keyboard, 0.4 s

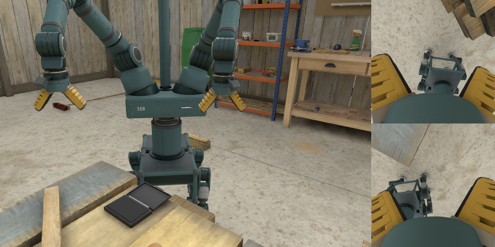R -389 262 818, 0 100 0, -100 0 -10, 87. L 119 277 851, 0 100 0, -100 0 -10, 87. Camera 1185, 0 35 94, 100 0 0

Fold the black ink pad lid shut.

L> a28 f23 s22 k8 e7 j3 x62
